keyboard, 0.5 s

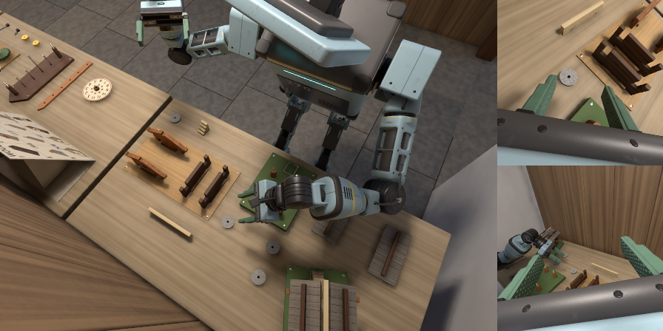R -258 557 666, 13 8 -99, -98 -11 -14, 110. L -60 846 282, -71 70 5, -4 -11 99, 65. Base. Camera 969, -5 89 45, 100 5 0

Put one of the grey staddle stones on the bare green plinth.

L> a38 f68 s15 k3 q12 l13
